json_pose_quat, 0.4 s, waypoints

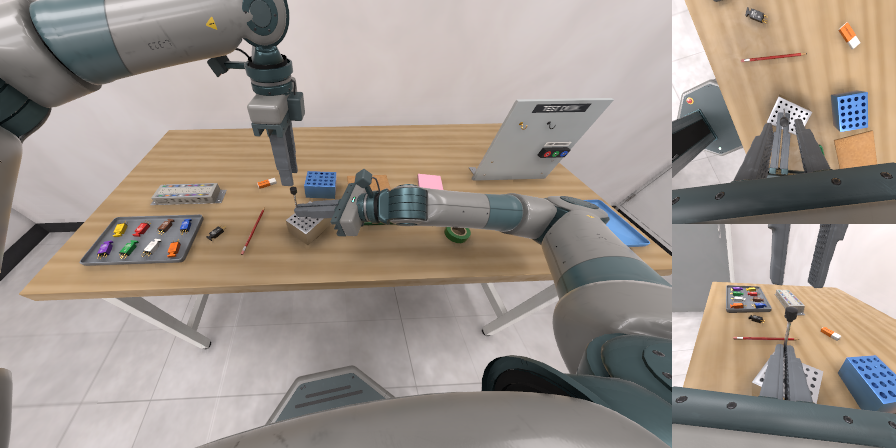R 536 -1 87, 46 81 -36, 87 -49 0, 4. L 543 12 197, 1 0 -100, 96 -27 1, 34. Camera 132 -15 493, 64 -12 -76, -18 -98 0
{"right": {"position": [0.536, -0.001, 0.087], "rotation": [0.284, -0.713, -0.416, -0.488], "gripper": 0.004}, "left": {"position": [0.543, 0.012, 0.197], "rotation": [0.001, 0.796, 0.606, 0.003], "gripper": 0.034}}

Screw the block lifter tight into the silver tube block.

{"right": {"position": [0.537, -0.001, 0.083], "rotation": [0.283, -0.717, -0.416, -0.483], "gripper": 0.000}, "left": {"position": [0.543, 0.012, 0.196], "rotation": [0.001, 0.796, 0.605, 0.003]}}
